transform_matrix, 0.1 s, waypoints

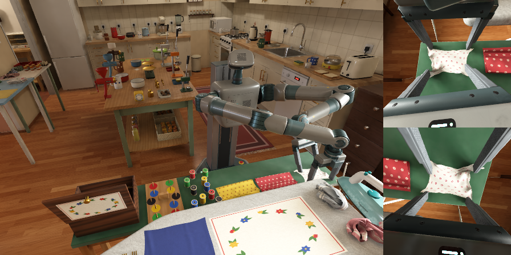R 689 177 813, 0 0 -100, 8 100 0, 121. L 597 187 817, 51 5 -86, 9 -100 0, 113. Base. Camera 1226 -654 1633, -81 23 -54, 29 96 -3
right matrix: -0.997 0.078 0.000 0.689 0.078 0.997 0.000 0.177 0.000 0.000 -1.000 0.813; gripper: 0.121
left matrix: 0.854 0.093 0.513 0.597 0.080 -0.996 0.048 0.187 0.515 0.000 -0.857 0.817; gripper: 0.113
base: 0.000 0.000 0.000

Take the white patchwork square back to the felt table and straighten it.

right matrix: -0.997 0.072 0.006 0.690 0.072 0.997 -0.001 0.177 -0.006 -0.001 -1.000 0.806
left matrix: 0.873 0.087 0.479 0.587 0.081 -0.996 0.032 0.186 0.480 0.011 -0.877 0.807
